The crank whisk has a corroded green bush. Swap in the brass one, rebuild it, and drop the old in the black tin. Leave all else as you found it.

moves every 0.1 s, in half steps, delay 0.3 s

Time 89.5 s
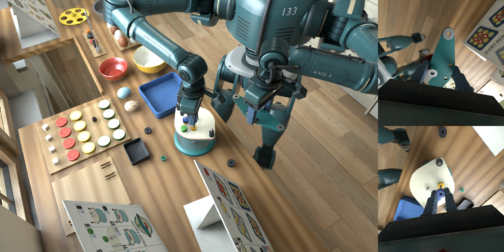C553 R501679389500600500473500404019e447610440 L547658377500600500428500430058e620613363

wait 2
R500502500
R497506500
R497510500
R499512498
R499512498
R500512500
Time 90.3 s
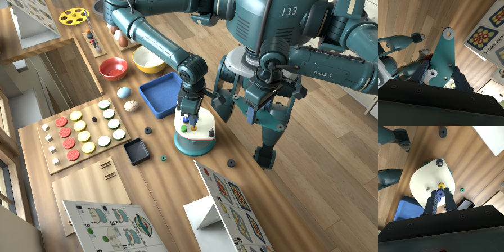C553 R501680389500600500473500404019e447611440 L547659377500600500428500430058e620613363

R500512500
R500512500
R500512500
R500512500
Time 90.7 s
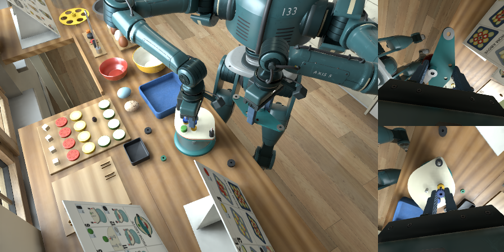C553 R501682389500600500473500404019e447612440 L547659377500600500428500430058e620613363

R500512500
R500512500
R500512500
R500512500
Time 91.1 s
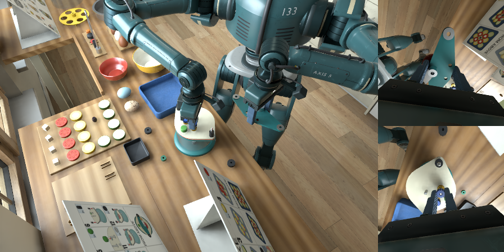C553 R501685389500600500473500404019e447613439 L547659377500600500428500430058e620613363

R500508500
R500504500
hold
hold
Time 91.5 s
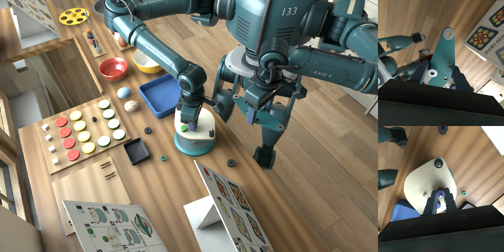C553 R501687389500600500473500404019e447614439 L547659377500600500428500430058e620613363

R500502500500500500515
R500502500500500500511
hold
hold
R500486500
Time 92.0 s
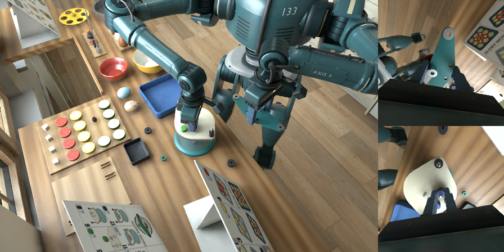C553 R501688389500600500473500404019e447615439 L547659377500600500428500430058e620613363

R500462500
R488448505500502500500 L488502505
R469452513500508500500 L469508513
R441470523500516500513e470482557 L444514521
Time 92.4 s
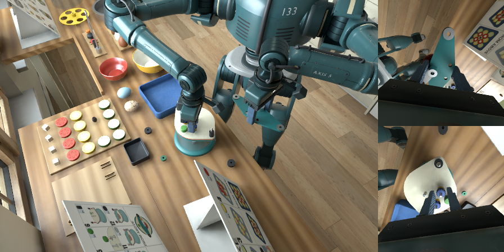C553 R501687389500600500473500404030e447614439 L547659377500600500428500430058e620613363

R415496533500522500500 L428518527
R400518537502526499500 L420520529
R397532540502528499500 L418522530
R402546536500530500500 L420522529
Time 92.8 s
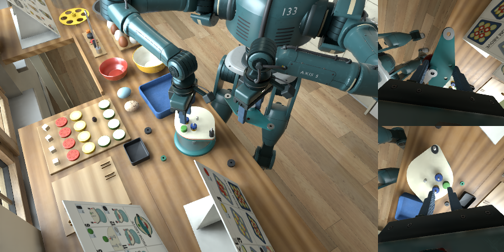C553 R492678392500600499466499406036e443610446 L539661380500600500428501430058e613613363

R415560533500530500500 L422520529
R427576528501528502500 L421520530
R438584523501526502500 L421520530
R452580517500524503500e496522519 L424524528e426506533
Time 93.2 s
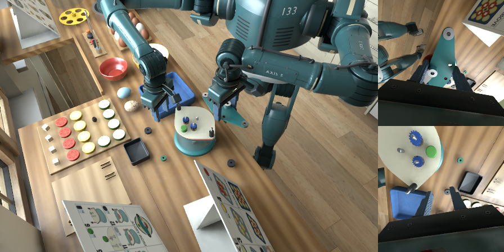C553 R472686400501600500447500415043e435615463 L522665386501600500428501430058e596615365

R465562514498518501500 L433528526
R478536508498510501500 L453534519
R491516505500504500500 L478538508
L496532501
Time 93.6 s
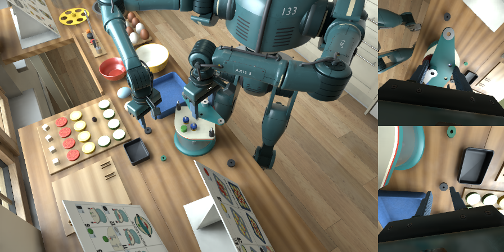C553 R460702404500600500433500426043e433622470 L506670392501600500428501430058e580617372

L502516499
L502504499500498500500
hold
hold
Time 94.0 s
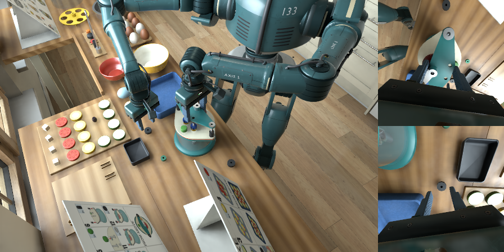C553 R458705405500600500430500428043e433623471 L501677394500600500428500430058e574621375

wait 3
L498500501
L500504503501502502500
L501508502
L500510500
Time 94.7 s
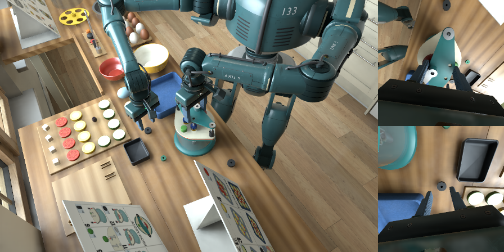C553 R458705405500600500430500428043e433623471 L501678393500600500429500430058e574621375

L500508500
L498508501
L500510500
L500510500
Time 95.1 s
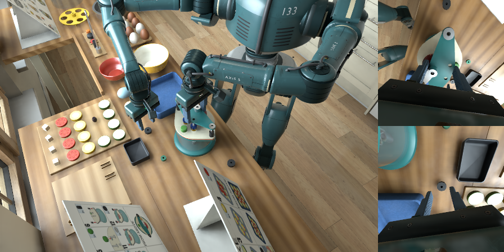C553 R458705405500600500430500428043e433623471 L501679394500600501428500430058e574622374

L500510500
L500508500
L500508500
L500508500
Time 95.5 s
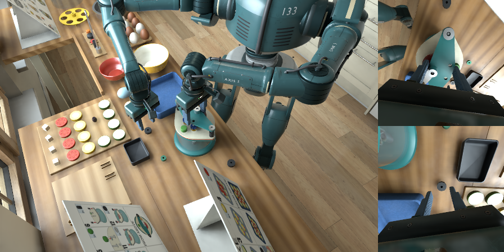C553 R458705405500600500430500428043e433623471 L501681394500600501428500430058e574624374

L500508500
hold
hold
hold
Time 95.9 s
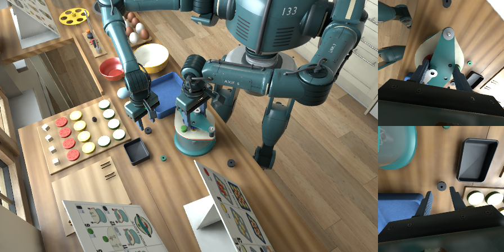C553 R458705405500600500430500428043e433623471 L501683394500600501428500430058e574625374

L500500500498500501514
hold
hold
L500500500
L500488500
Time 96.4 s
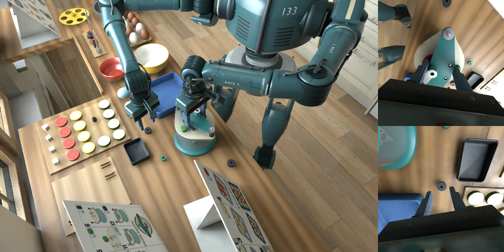C553 R458705405500600500430500428043e433623471 L501684394499600500428500430062e574625374

L500464500
L509444495500502500500
L520436486499508498500e519460492
L538442468499518498469
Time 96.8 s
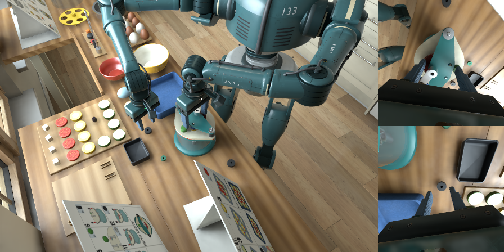C553 R458705405500600500430500428043e433623471 L501683394499600500428499430072e574625374

L560456450500528500500
L578476437502536499500
L584494432502540499500
L575526440500540500500
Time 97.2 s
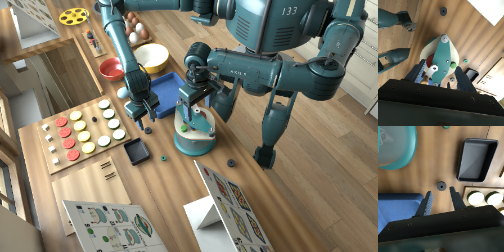C553 R458705405500600500430500428043e433623471 L505671391499600499424499435067e578618372

L557562452500540500500e561530480
L538590468500540497500
L531602474500538497500
L526602478500536500500
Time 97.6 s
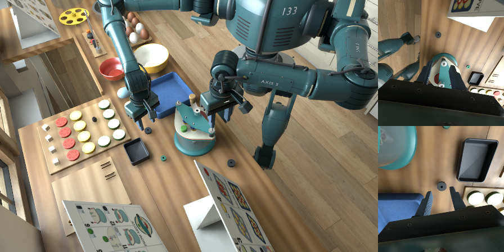C553 R458705405500600500430500428043e433623471 L521670377499600500409499458041e596619365

L524600479500534500500
L521588482500530500500
L515566487500524500500e511528501
L509540492498516501500e506512500
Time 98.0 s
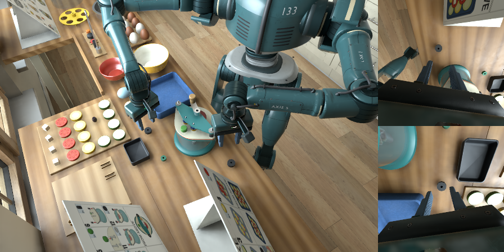C553 R458705405500600500430500428043e433623471 L528690372500600500401500484041e603629363

L505516496
hold
hold
hold
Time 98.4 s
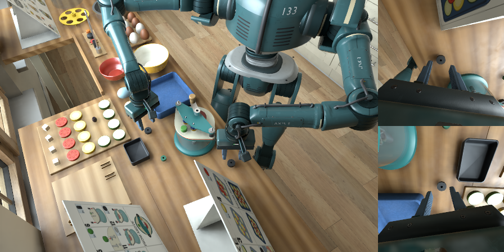C553 R458705405500600500430500428043e433623471 L532704368500600500400500502041e606636363

hold
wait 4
R499522496 L498522501502500499500
R498542494 L498544501
R499550496 L498554501
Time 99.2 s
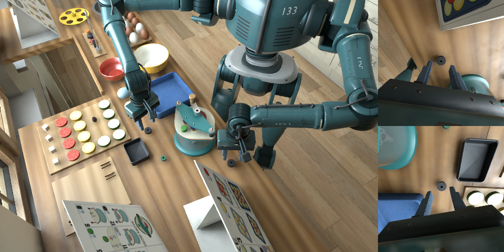C553 R458705405500600500430500428043e433623471 L532705368500600499400500503041e606636363

R499542498 L500544500
R501526502 L501526502
L500510500
hold
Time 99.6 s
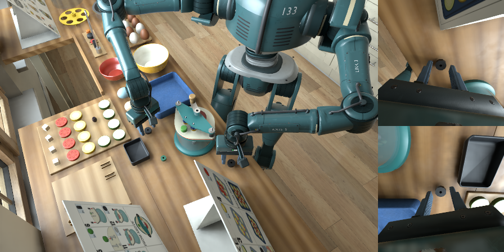C553 R458713404500600500430500428043e433626468 L532713369500600500400500503041e605640364

R498500501500500500481 L500500500500500500482
hold
hold
hold
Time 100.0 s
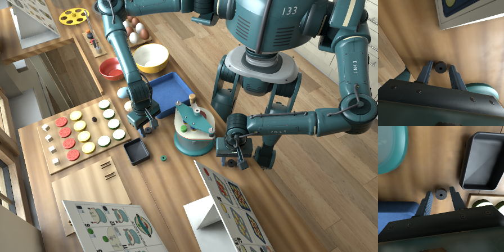C553 R458715404500600500430500428043e434627468 L532715369500600500400500503041e604642364

hold
hold
R502476499 L500474500
R502452499500502500500 L498448501
R507430499500508500500 L495422504501502502500e499456493
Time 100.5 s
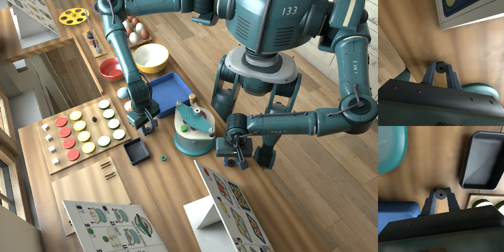C553 R458715404500600500430500428026e434627468 L532715369500600500400500503026e604642364

R514422504500514500500 L491412505500504500500
R521410503500522500500e500466516 L486398509500506500500
R525402505500528500500 L483394511500508500500
R528400505503530500500 L482390513500508500500
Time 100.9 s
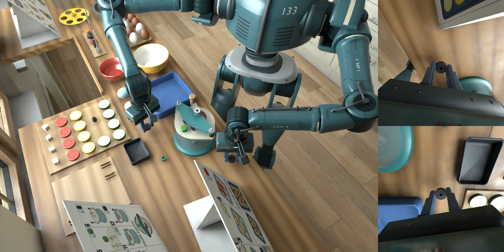C553 R458707404500600500429500430026e433624470 L532706369500600500400500503026e605637363

R534402506502530499500 L477396517502508499500
R550420510500532500500 L458428530502508499500e452458512
R567440514500534500500 L438466544500508500500
R582472517500532500500 L438496544500508500500
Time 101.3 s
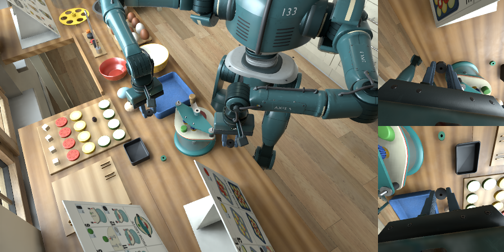C553 R463687405500600500417500444026e433618473 L528684371499600500400499508026e603626363

R588498517502528499500 L453508534
R574510513502522499500 L477508517500502500500
R553510510500516500500 L492504506
R528506505500510500500
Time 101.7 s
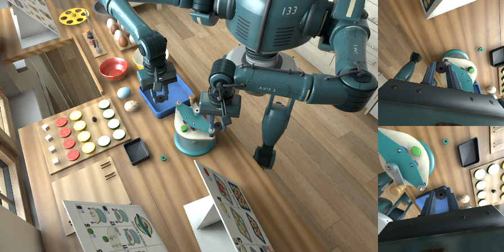C553 R476674408500600499406499465026e434612471 L517674379500600500401500514026e592621366

hold
hold
hold
hold
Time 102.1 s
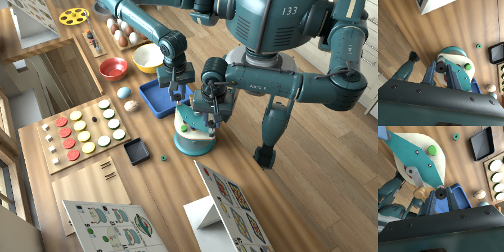C553 R488676411499600500403499477026e436611464 L514675381500600500401500515026e588621367

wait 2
R500502500 L500502497
R500504503 L500506497
R500508503 L500508497498500501500
R500510503 L500510500
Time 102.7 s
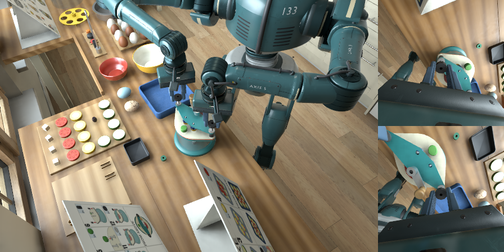C553 R488676411500600500403500477026e436611464 L514675381500600500401500515026e588621367

R500510500 L500510500
R500510500 L500510500
R500510500 L500510500
R500510500 L500512500
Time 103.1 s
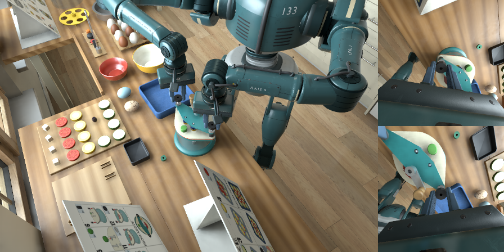C553 R488678411500600500403500477026e436612464 L515677381499600500401499515026e589622367

R500512500e498498501 L500514500
R500512500e498496501 L499514498
L499508498
R501504502 L502504499
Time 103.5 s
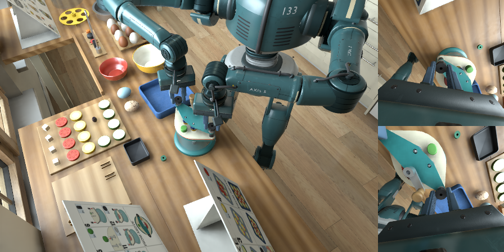C553 R488680411500600500403500477026e436613464 L514679381499600500401499515026e589623367

hold
hold
R500504503500546500500 L500504500500546500500
R500504503500592500500 L499504498500592500500e500500500
R501504502500614500500 L499504498500616497500
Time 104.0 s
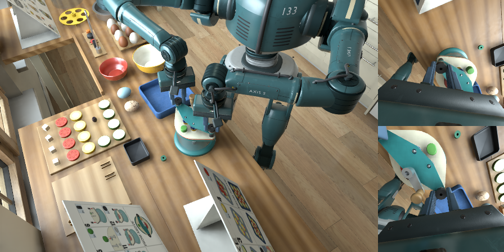C553 R488680411500600500403500477026e436612464 L514680381499600500401499515025e588624367

R501504502502618499500 L500504500499618498500
R501504502502618499500e502496499 L500504500500618500500
R501504502500616500500 L500504500500616500500e500500500
R501504502500616500500 L500504500500618500500
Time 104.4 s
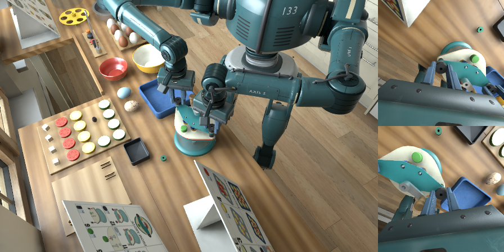C553 R488680411500600500402500518026e436612464 L514680381499600500415499553025e588624367

R501504502500616500500 L500504500502618499500
R501504502502620499500e502494499 L500504500502620499500e500502500
R501504502502602499510 L499504498500602500510
R501504502500524500500 L499504498500524500500
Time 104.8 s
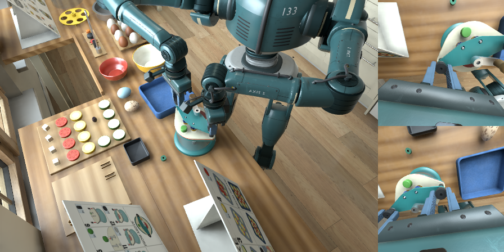C553 R488681411500600499455500589026e436611464 L514680381499600500493500600025e588624367

R500502500500440500500 L500504500500440500500
R499500498500394500500e498502501 L500500500500394500500e500494500
R500500500500384500500 L500498500500384500500
R500500500500382500500 L500498500499382498500
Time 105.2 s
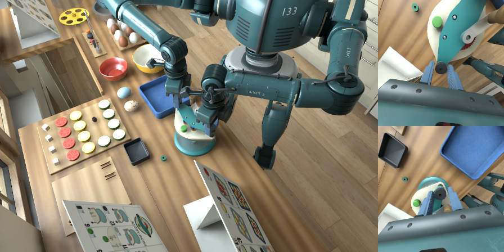C553 R488681411500600500513500599036e436611464 L514681381500600500550500587035e588625367

R500500500500384500500e500502500 L500500500500384500500
R499500498500384500500 L500500500500384500500
R500500500500382500500 L500500500500382500500e500496500
R500500500500384500500 L500500500500384500500
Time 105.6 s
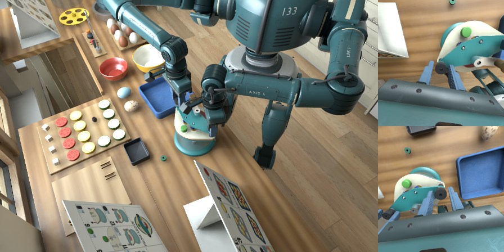C553 R488681411500600500438500579036e436612464 L514681381500600500473500596035e588625367

R500500500500400500488 L500500500500400500488
R500500500500476500500 L500502500500476500500
R500500500500562500500 L500500500500562500500e498494501
R500500500500608500500e503494500 L500500500500608500500
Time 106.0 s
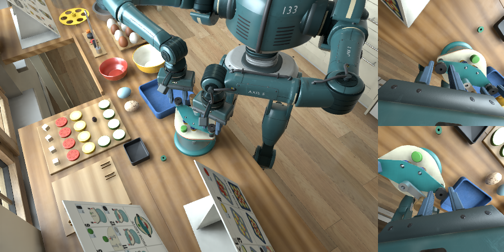C553 R488681411500600500402500518036e436612464 L514681381500600500416500554035e588624367

R500500500500616500500 L500500500500616500500
R500500500500618500500 L500500500500616500500
R500500500500616500500e500494500 L500500500500616500500
R500500500500618500500 L500500500500618500500
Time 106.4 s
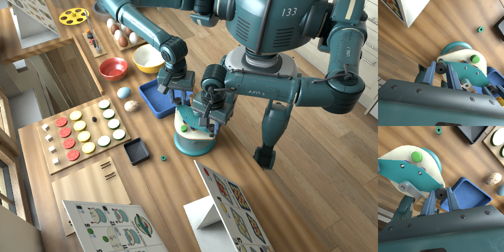C553 R488681411500600500404500527027e436613464 L514681381500600500422500562027e588624367

R500500500500616500500 L500502500500616500500
R500500500500616500500e502496499 L500502500500616500500
R498500501500600500509 L502502499500600500515
R498500501500524500500 L502500499500524500509e500498500
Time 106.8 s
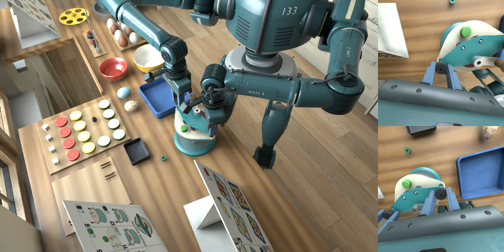C553 R488681411500600500457500590027e436611464 L514681381500600500494500600027e588625367

R500500500500438500500 L500500500500438500500
R500500500500394500500 L498500501500394500500e498494501
R500502500500384500500 L500502500500384500500
R500500500500384500500e500500503 L500500500500384500500
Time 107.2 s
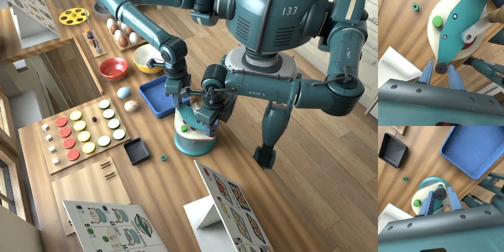C553 R488681411500600500513500599036e436611464 L515681381500600500550500587036e588625367

R500500500500382500500 L500500500500382500500e500498500
R500500500500384500500 L500498500500384500500
R500500500500384500500 L499498498500386500500
R500502500500384500500 L500502500500384500500e503498500
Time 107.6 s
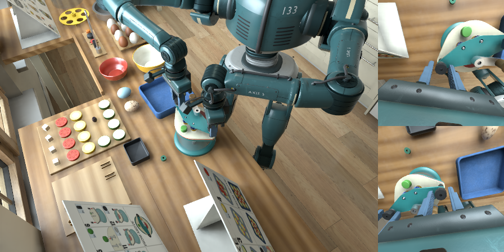C553 R488681411500600500439500579036e436612464 L514681381500600500473500596036e588625367

R500500500500398500488 L500500500500398500488
R500500500500476500500 L500500500500476500500
R500498500500560500500e502492499 L500500500500560500500
R500500500500608500500 L500500500500608500500
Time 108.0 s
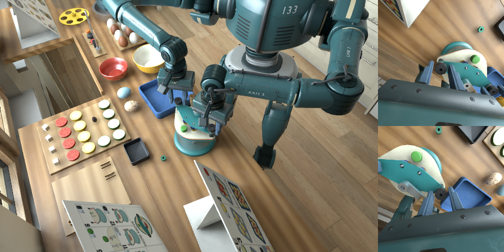C553 R488681411500600500400500507036e436612464 L514681381500600500411500545036e588624367

R500500500500616500500 L500500500500616500500
R500500500500618500500e503494497 L500500500500616500496e500498503
R500500500500618500500 L500500500500616500500
R500500500500616500500 L500500500500616500500
